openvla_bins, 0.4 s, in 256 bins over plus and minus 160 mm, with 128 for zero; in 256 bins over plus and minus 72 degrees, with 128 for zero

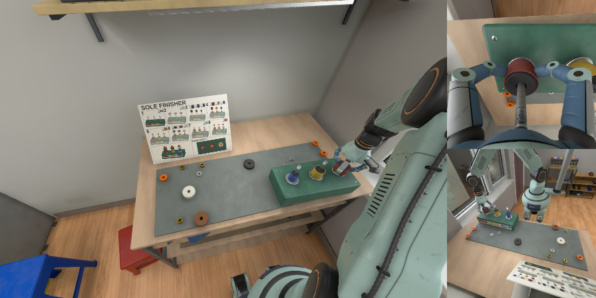R 503 81 735, 0 65 76, -94 -26 22, 47, tips 0 -32 135, 27 15 134, -27 15 134. Base. Camera 1534, 0 -65 -76

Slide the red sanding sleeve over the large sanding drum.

127 123 122 128 128 128 86 128 118 133 138 135 134 118 135 134 128 128 128
